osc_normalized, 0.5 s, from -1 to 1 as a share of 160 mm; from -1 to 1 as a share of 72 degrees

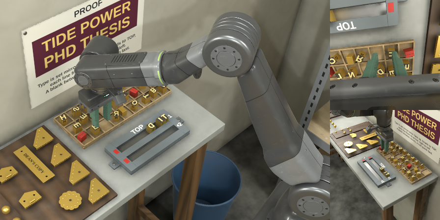R 630 113 60, -1 0 -100, 19 98 0, 28. Camera -40 883 1149, 37 -60 -71, -80 -59 8

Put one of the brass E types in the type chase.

[0.256, 0.224, -0.042, -0.002, 0.002, -0.012, 0.49]
